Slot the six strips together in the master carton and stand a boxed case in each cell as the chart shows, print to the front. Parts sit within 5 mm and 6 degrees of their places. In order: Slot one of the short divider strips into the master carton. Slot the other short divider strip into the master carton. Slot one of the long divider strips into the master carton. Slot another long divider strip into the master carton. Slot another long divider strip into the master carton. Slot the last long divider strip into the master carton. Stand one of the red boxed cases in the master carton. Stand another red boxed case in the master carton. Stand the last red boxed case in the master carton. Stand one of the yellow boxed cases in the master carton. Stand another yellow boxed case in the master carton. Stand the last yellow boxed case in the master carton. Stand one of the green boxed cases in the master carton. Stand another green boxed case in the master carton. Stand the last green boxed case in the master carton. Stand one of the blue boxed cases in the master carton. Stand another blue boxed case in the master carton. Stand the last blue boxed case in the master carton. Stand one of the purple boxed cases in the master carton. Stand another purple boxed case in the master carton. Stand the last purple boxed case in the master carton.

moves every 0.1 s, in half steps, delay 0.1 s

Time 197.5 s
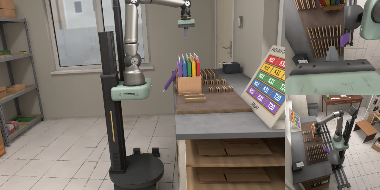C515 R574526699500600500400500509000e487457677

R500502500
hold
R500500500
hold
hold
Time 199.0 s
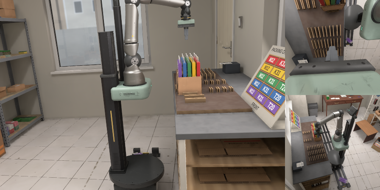C515 R574526700500600500400500508000e487457677

B500500522
B500500529
B500500536
B500500542
B500500547
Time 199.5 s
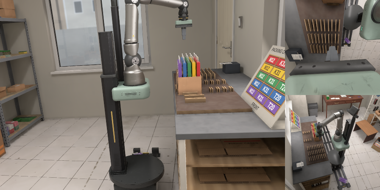C515 R570526712500600500400500496000e486457679

B500500553
B500500559
B500500563
B500500567
B500500571
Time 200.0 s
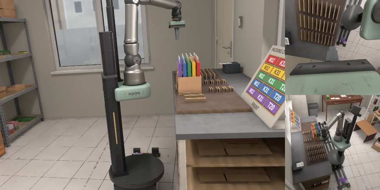C515 R560526732500600500403500476000e486457682

B500500575
B500500577
B500500579
B500500581
B500500582
